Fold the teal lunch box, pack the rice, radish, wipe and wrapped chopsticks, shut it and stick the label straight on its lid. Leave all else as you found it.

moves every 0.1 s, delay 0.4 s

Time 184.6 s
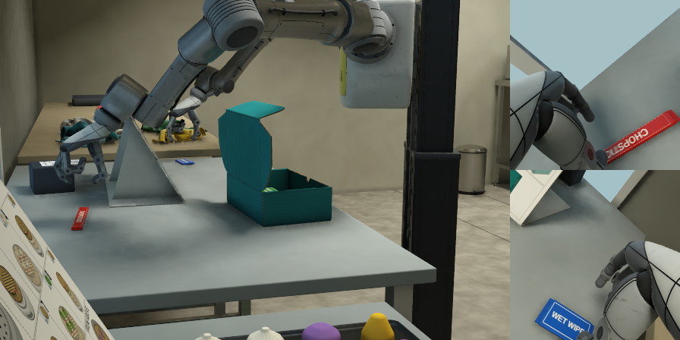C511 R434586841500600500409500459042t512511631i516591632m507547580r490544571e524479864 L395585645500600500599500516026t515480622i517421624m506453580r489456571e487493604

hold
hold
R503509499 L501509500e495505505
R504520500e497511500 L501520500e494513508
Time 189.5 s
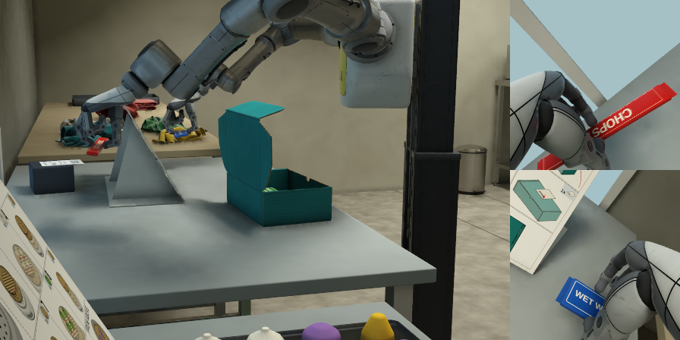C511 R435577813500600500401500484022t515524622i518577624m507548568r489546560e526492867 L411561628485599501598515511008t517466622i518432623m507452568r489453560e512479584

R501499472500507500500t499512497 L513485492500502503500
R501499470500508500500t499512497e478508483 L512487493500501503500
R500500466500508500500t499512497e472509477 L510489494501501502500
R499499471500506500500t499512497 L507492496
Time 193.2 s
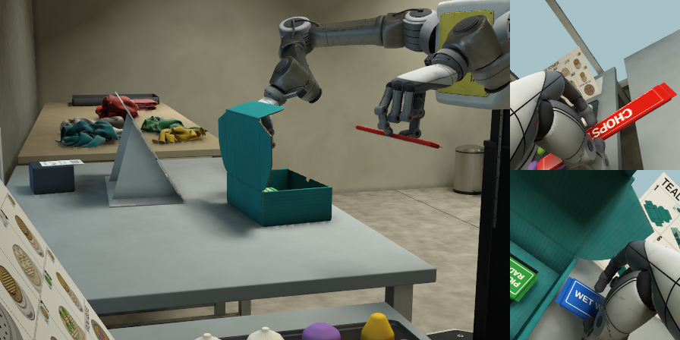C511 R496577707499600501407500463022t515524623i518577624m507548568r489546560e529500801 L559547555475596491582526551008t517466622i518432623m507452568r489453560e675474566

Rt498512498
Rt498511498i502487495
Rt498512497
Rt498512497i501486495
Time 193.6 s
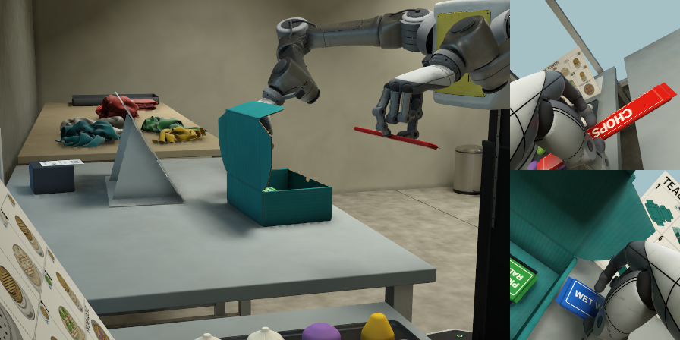C511 R496577707500600500407500463022t515524623i518577624m507548568r489546560e529500802 L559547555475596491582526551008t517466622i518432623m507452568r489453560e676474566

R502499500t498512497
R507499488t498511497
R513499474t498512497i502487495
R515499469t498512498
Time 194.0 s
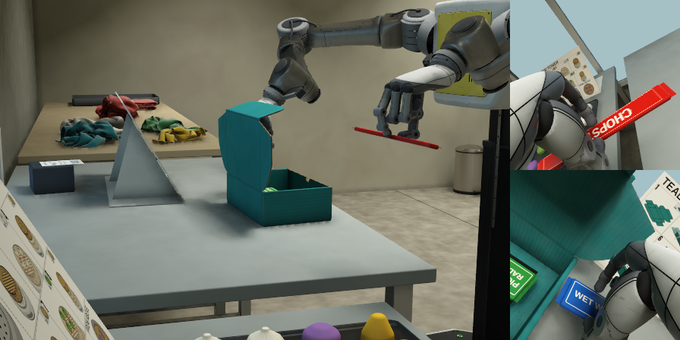C511 R496577707500600501407500463022t515524623i518577624m507548568r489546560e529500802 L558547555476597491582525550008t517466622i518432623m507452568r489453560e675474566

R514498471t498512498i503486495e492503470
R513498474t498512497
R514499475t498512497
R514499474500501500500t498512497
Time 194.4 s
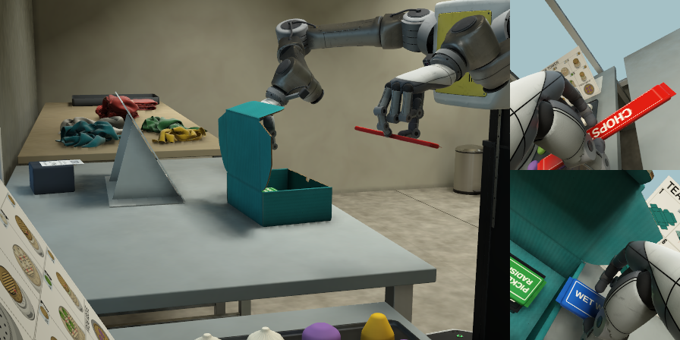C511 R499577699500600500407500463023t515524623i517577624m507548568r489546560e526503794 L558547555476597491582526551008t517466622i518432623m507452568r489453560e675474566

R513498474t497512497
R513498473t497512497e497503470
R514499473499500500500t497512497e498502471
R513499474t497512497
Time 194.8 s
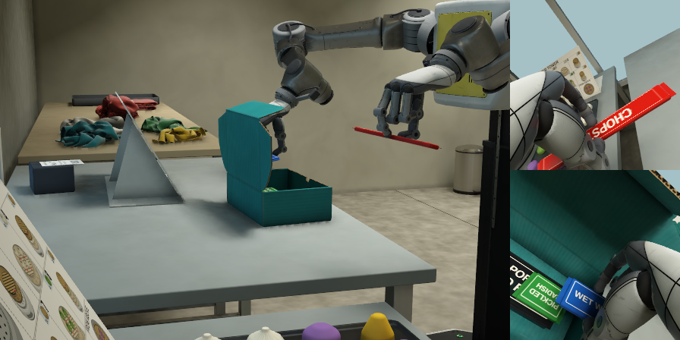C511 R505577687500600501407500464022t515524623i518577624m507548568r489546560e524504782 L558547555476597491582526551008t517466622i518432623m507452568r489453560e675474566

R513499475t497512497
R513499475t497512497
R513499475t497512497
R515499471t497512497e503502468
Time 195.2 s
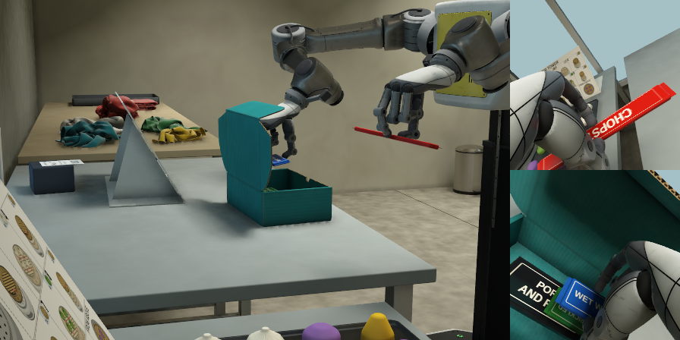C511 R510577675500600500406500465022t515524623i518577624m507548568r489546560e523506769 L558547555476597491582525551008t517466622i518432623m507452568r489453560e675474566

R515498470t497512497
R511498480t497512497i501486494
R505499494t497512497
Rt498512498
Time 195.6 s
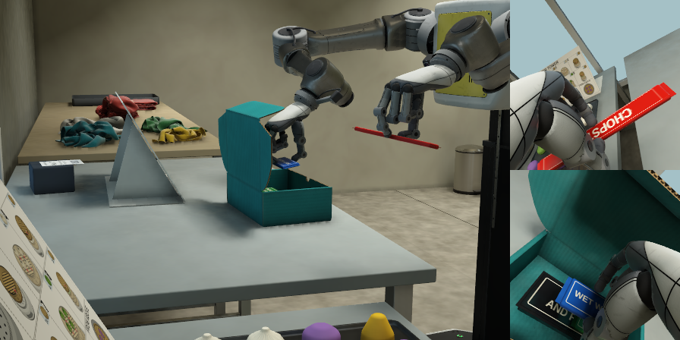C511 R516577663500600500406500465022t515524623i518577624m507548568r489546560e524508757 L558547555476597491582526551008t517466622i518432623m507452568r489453560e675474566

R500499502t497512498i502487495
R500500501t498512498
R497505499500501500500t498512497
R493512498t497512497
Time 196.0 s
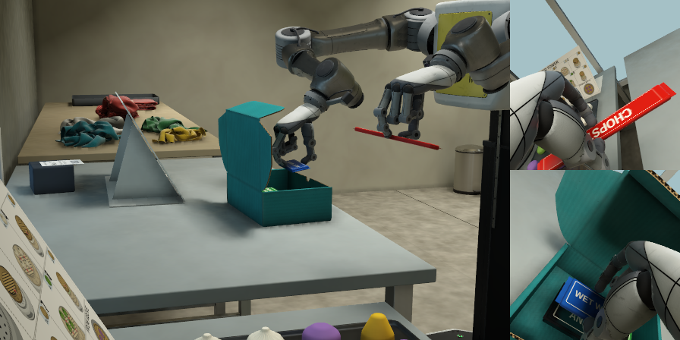C511 R519576655500600500407500464023t515523623i517577624m507548568r489546560e525508751 L558547555476597491582526551008t517466622i518432623m507452568r489453560e675474566

R490518498t497512497
R489521498t497512497
R491524498t497512497e504514495
R494525499t497512497e504513495
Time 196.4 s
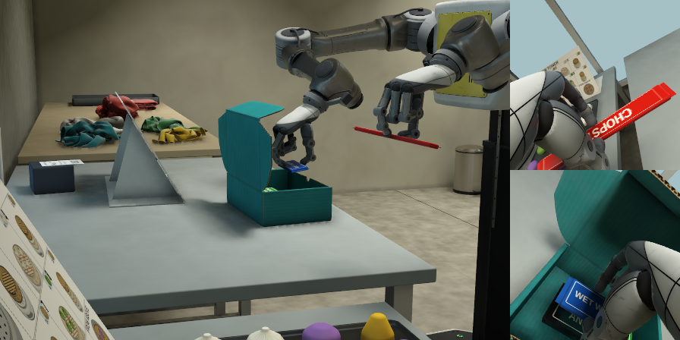C511 R518578655500600500406500465023t515523623i517577624m507548568r489546560e525510750 L558547555476597491582526550008t517466622i518432623m507452568r489453560e675474566

R496522499499501501500t497512498i502486495
R498520500t497512498
R499516501t497512497
R499511502t498510498i502489496
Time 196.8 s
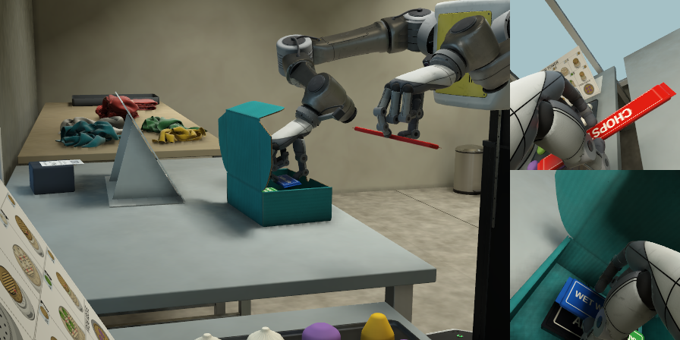C511 R514588653500600500406501465023t515523623i517577624m507548568r489546560e526516749 L558547555476597491582526550008t517466622i518432623m507452568r489453560e675474566

R500505502t499504499i501496498
R501502501t500501500i500501500
Rt500499500
Ri500501501
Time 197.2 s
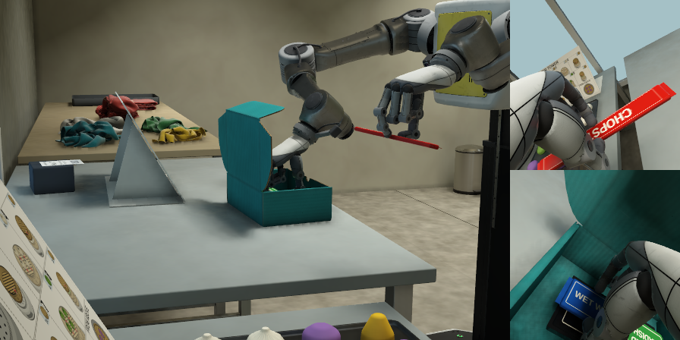C511 R513597653500600500406500466023t515523623i517576624m507548568r489546560e528521748 L558547555476597491582526550008t517466622i518432623m507452568r489453560e675474566

Rt500499500i500502501
Rt500498500i500504501
Rt499495501i499508501m500499503r500499503
Rt499493503i499509503m500499506r500499506
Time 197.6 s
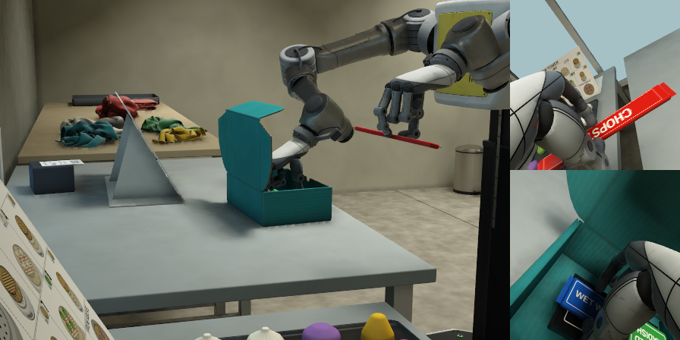C511 R513597653499600500406499466025t515521623i517577623m507548568r489546560e528521748 L558547555476597491582526550008t517466622i518432623m507452568r489453560e675474566

Rt499496503i499505503m500500506
Rt500499501m500500507r500499506
Rm500500506r501499505
Rt500499500i500499500r501498504
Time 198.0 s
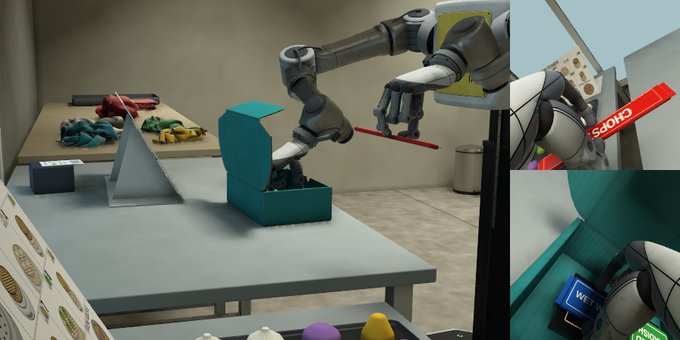C511 R513598653500600500406500466032t514517624i517584625m507548570r489546562e528521748 L558547555476597491582526551008t517466622i518432623m507452568r489453560e675474566

Rm500500502
Rt500499501
Rm500500501
Lt501489497i502511495
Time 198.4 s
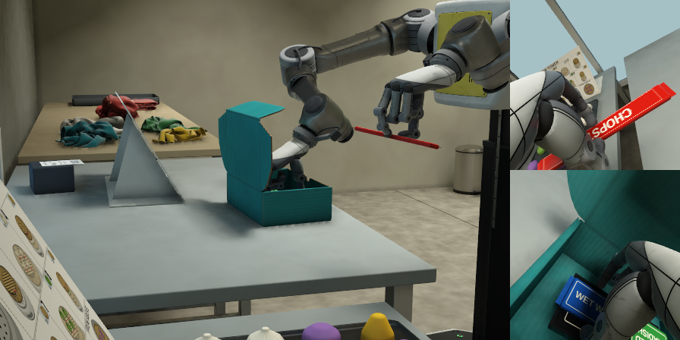C511 R513598653500600500406500466035t514516625i516587627m507547578r489544570e528521748 L558547555476597491582526550008t517466622i518432623m507452568r489453560e675474566

R501499502 L500499503
R502493502 L495502515500501499500
R503484502t500498501 L490506528500501498500
R504480503t500499500e497488501 L488507532500501498500
R505480505t500500499e496485503 L489506530501501498500
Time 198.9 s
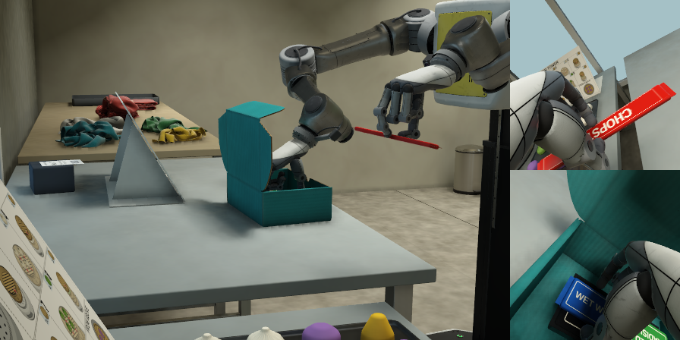C511 R513597653500600500406500466035t514516626i516586627m507547580r490543571e528521748 L558547555476597491582526551008t517466622i518432623m507452568r489453560e675474566

R506481505t500501499 L490505527501502498500
R506480505 L491505527
R504481510500499501500 L490506528500501499500
R502483515500499502500 L490506528500501498500
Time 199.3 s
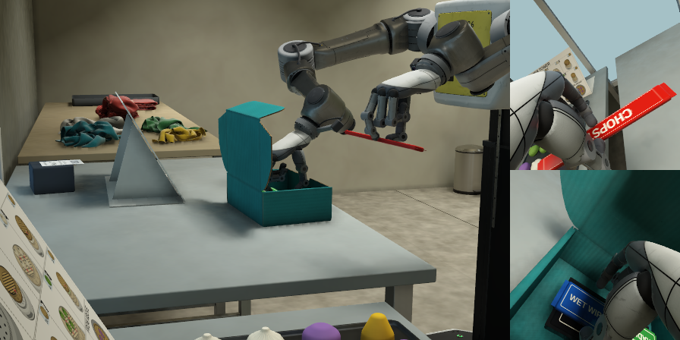C511 R514590654500600499406499466036t513515626i516586627m507547580r490543571e527516749 L553551568479597492584523549008t517466622i518432623m507452568r489453560e668476565

R501484517499499502500 L489506529500502498500e474504500
R501485517499499502500 L489506529501502498500e473503501
R497487521500499502500 L490506529501501498500
R494489525500499503500 L490506528500501498500
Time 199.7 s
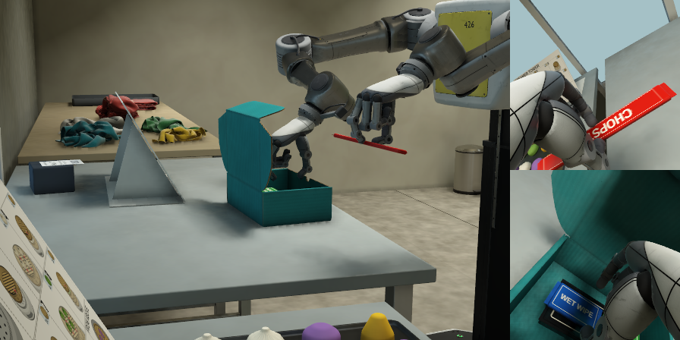C511 R516583658498600499406498465035t514516625i516586627m507547580r490543571e525512754 L549554579481598493585520548008t517466622i518432623m507452568r489453560e659479564

R493491527499498504500e498493525 L490506528500502498500
R492492527499498504500e498491528 L490506529
R491492528499498504500 L490506529501501499500
R491492528499499504500 L490506528501502498500e472505506
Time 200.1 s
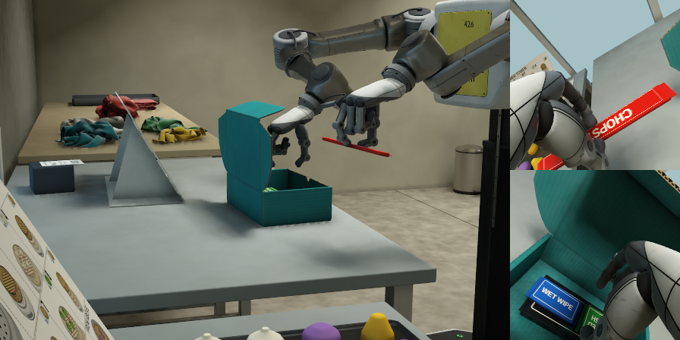C511 R514577666494600498407493464035t514516625i516586627m507547580r490543571e523509763 L544557591484598494587517546008t517466622i518432623m507452568r489453560e648481564

R491492528499499504500 L490506528500502498500e469503508
R491493529499499504500 L490507528500501498500
R491493529499498504500 L490506528500501498500
R490492528499498504500 L490506528500501499500
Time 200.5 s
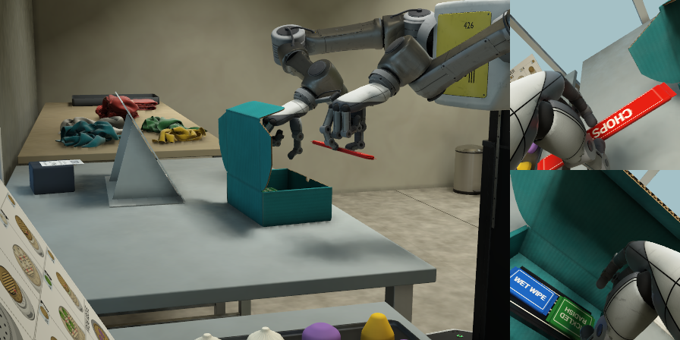C511 R510573678487599496409487462035t514515625i516586627m507547580r490543571e523506776 L540560603486599496589515544008t517466622i518432623m507452568r489453560e637483566

R491492528499499504500e506493529 L490506528501501499500
R491492528499499504500e507491529 L490506528501502498500
R491490527499498504500 L490506528500502498500
R492487526499498504500 L490506528e471505515
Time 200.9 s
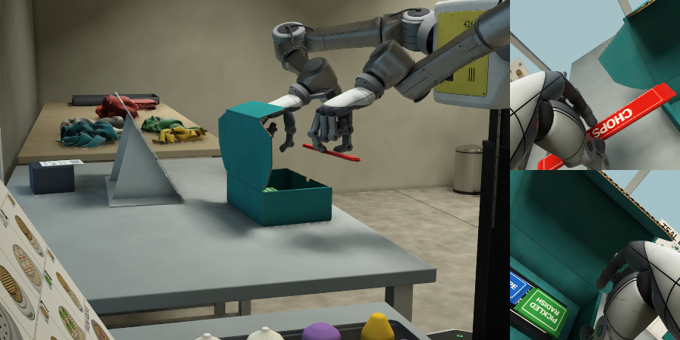C511 R505570690481598494411480459035t514516625i516586627m507547580r490543571e525503789 L535563615488599496590512543008t517466622i518432623m507452568r489453560e625486570

R492486525499499504500 L490507528501501499500t501489495i501509496
R492486525499499504500 L490506528501502498500
R492485524499498504500 L490506527
R493483523499498504500 L490506527500501499500
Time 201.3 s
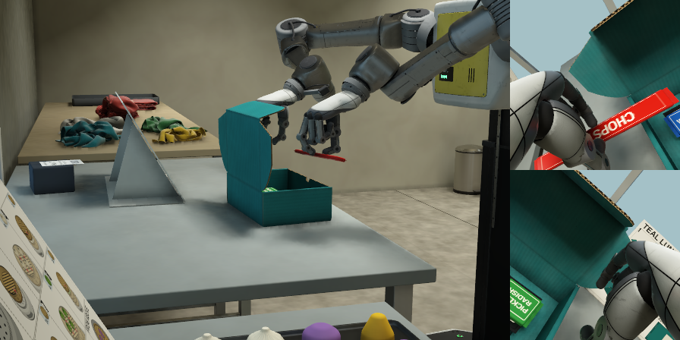C511 R501567700476597492413475458035t514515625i516586627m507547580r490543571e528501799 L531566626491600497591510541008t517466623i518433623m507452568r489453560e617489573

R493482522499499504500e513487523 L490507527501502498500e475505518
R493481522498499504500e514486522 L490506526e476503520
R493481522498498505500e515486522 L491506526500501499500
R494481522499498505500e516489523 L491506526500501498500
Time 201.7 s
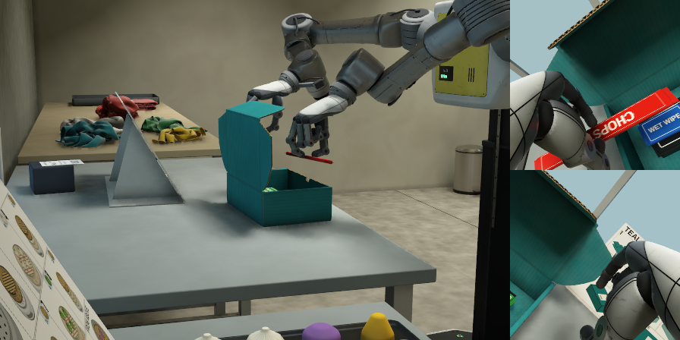C511 R497559712469595490416468456035t514516625i516586627m507547580r490543571e535495815 L525570639494600498592507539008t517466622i518432623m507452568r489453560e603492582

R494481522499499504500e516490520 L491506526501502498500
R493480522499499504500 L491506526
R493480521499498504500 L492504522501501499500
R494481521499498504500 L494504518
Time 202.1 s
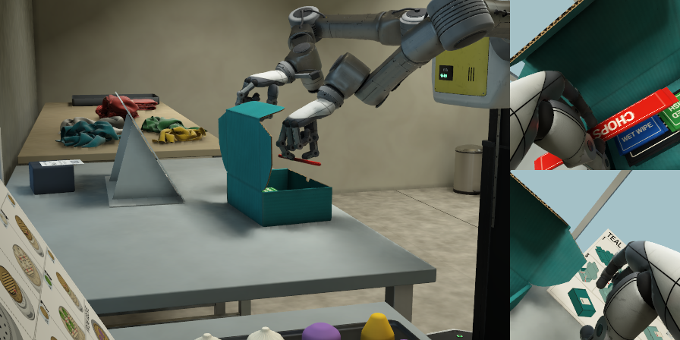C511 R493552721464592487419462455035t514515625i516586627m507547580r490543571e540490822 L521573650496600498593504537008t517466622i518432623m507452568r489453560e596493588

R494480522499498504500 L495503515500501500500
R493480521499499504500 L496503514500501500500
R493481521499499505500 L497502510
R494481521498498505500 L499501505
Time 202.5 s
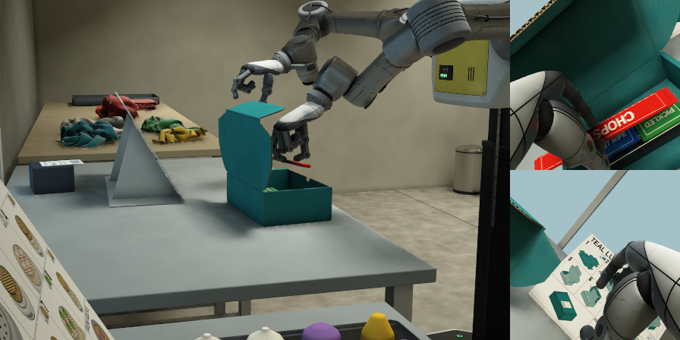C511 R489543732458590485423456454035t514516625i516586627m507547580r490543571e550484834 L517576661499600500593501536008t517466622i518432623m507452568r489453560e587497598

R494481520498498504500 L500500503
R494481521499499504500 L500499502
R492478523499499505500
R492478525499498505500
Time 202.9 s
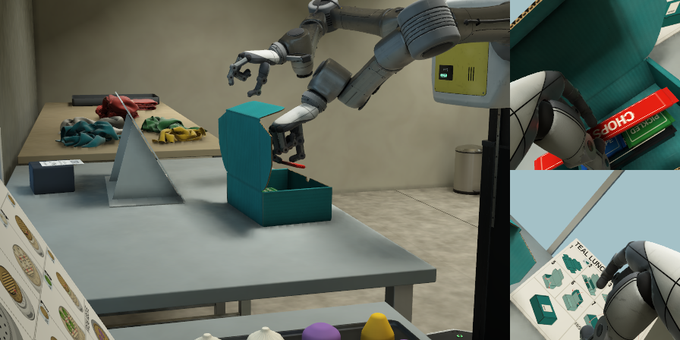C511 R486535741453586482427450453035t514516625i516586627m507547580r490543571e559480842 L515577666500600500594501535008t517466622i518432623m507452568r489453560e584498602

R495485517
L502499499500500499500
R501498499 L501500499
hold
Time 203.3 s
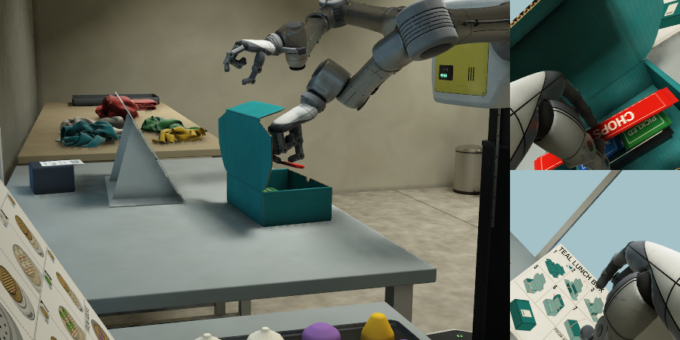C511 R482526751447582479432445452035t514516625i516586627m507547580r490543571e569475847 L515577666499600500594501535008t517466622i518432623m507452568r489453560e583499602

hold
hold
L503498500
R503498498
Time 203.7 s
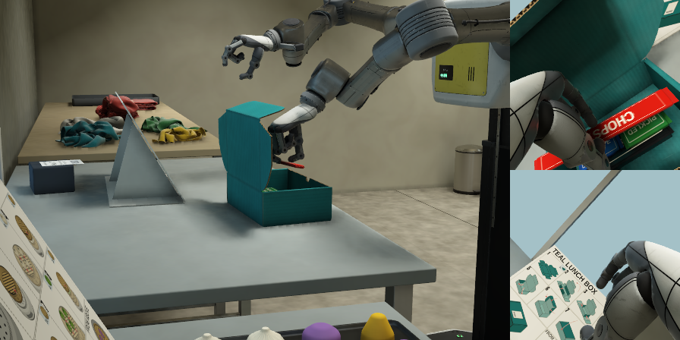C511 R481525753447582479433444452035t514516625i516586627m507547580r490543571e570474848 L515577666500600500594500535008t517466622i518432623m507452568r489453560e583498602

L502499499
hold
hold
L497507497
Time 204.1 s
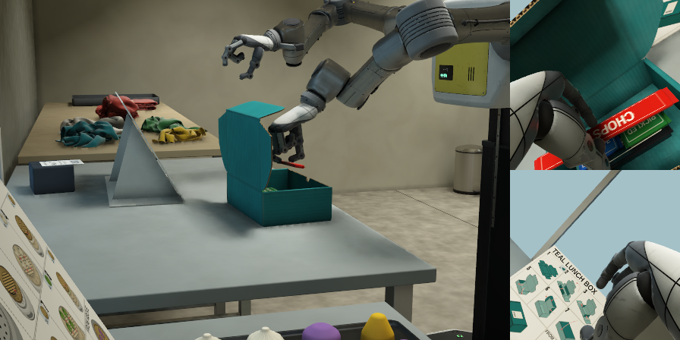C511 R481524753447582479432444452035t514516625i516586627m507547580r490543571e570474848 L515577667500600500594500535008t517466622i518432623m507452568r489453560e583498602

L493516495e497510505
L491522495e498514504
Re498501498 L490524495e498518505
L492525496e498519506
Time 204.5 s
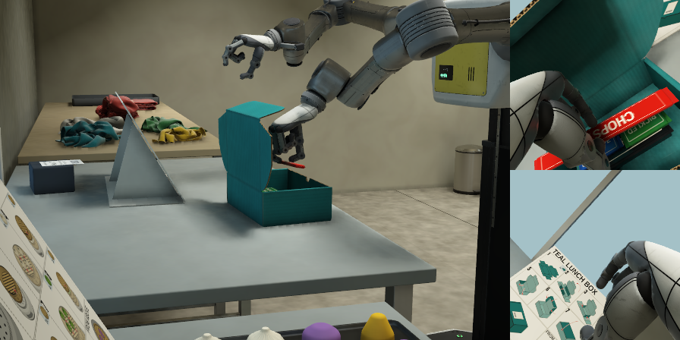C511 R482524753447582479432444452035t514516625i516586627m507547580r490543571e570474848 L514578666500600500594500535008t517466622i518432623m507452568r489453560e583499602

L495523497e499518506
L499519499e500515504
L501512499t501491497i501507497e500511503
L501506499t500497499i500502499e500505501
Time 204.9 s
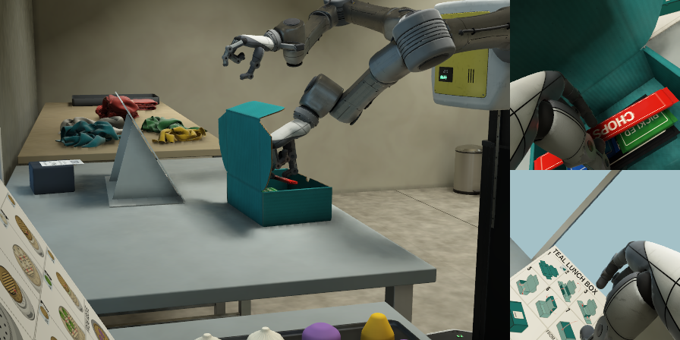C511 R481524752447582479433444452035t514516625i516586627m507547580r490543571e570474848 L510589664501600499594499535008t517466622i518432623m507452568r489453560e582506604

Lt500501500i500499500
hold
Lt500501500i500499500
Lt500502500i500499500
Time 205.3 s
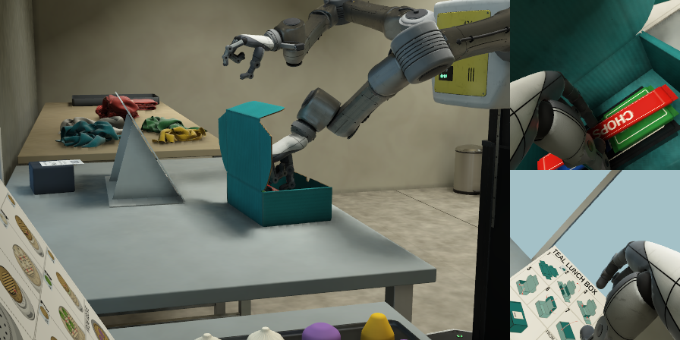C511 R481524752447582479432444452035t514515625i516586627m507547580r490543571e570474848 L509595664500600500594500535008t517466622i518432623m507452568r489453560e582510605

Lt499504500i499497500
Lt499507500i499494500m500501503r500501503
Lt499505500m500500506r500503506
Lm500500506r500503507
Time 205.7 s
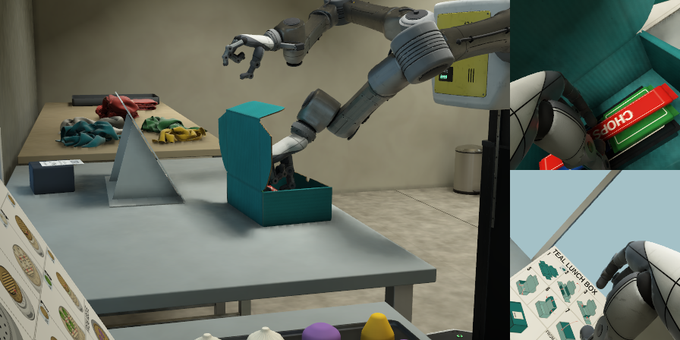C511 R481524752447582479432444452035t514515625i516586627m507547580r490543571e570474848 L509595664500600500594500535010t517468622i518431623m507452568r489453560e582510605

Lm500500507r500502507
Lm500501506r500500505
hold
Lm500500502r500500502
